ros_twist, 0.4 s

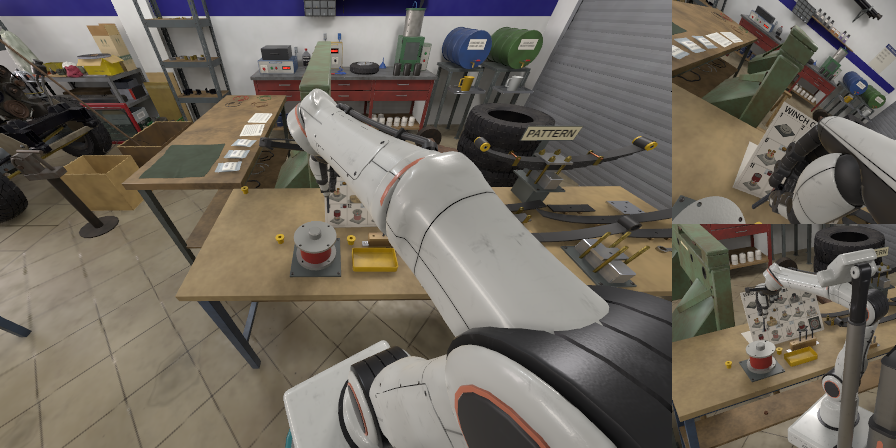R 535 -94 264, 9 -6 -99, 82 -56 11, 1, tips 22 54 176, 34 77 177, 9 75 177, -14 61 79, -31 59 72. Base. Camera 16 121 650, 66 -31 -69, -42 -91 0

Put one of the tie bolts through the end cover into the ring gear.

twist: {linear: {x: -0.071, y: 0.196, z: -0.020}, angular: {x: 0.01, y: 0.00, z: -0.59}}
gripper: {position: 0.000}
thumb: {thumb_x: 0.000, thumb_y: 0.000, thumb_z: 0.000}
index: {index_x: 0.000, index_y: 0.000, index_z: 0.000}
middle: {middle_x: 0.000, middle_y: 0.000, middle_z: 0.000}
ring: {ring_x: 0.000, ring_y: 0.000, ring_z: 0.000}
little: {little_x: 0.000, little_y: 0.000, little_z: 0.000}
cmd_vel: {linear: {x: 0.000, y: 0.000}, angular: {z: 0.000}}
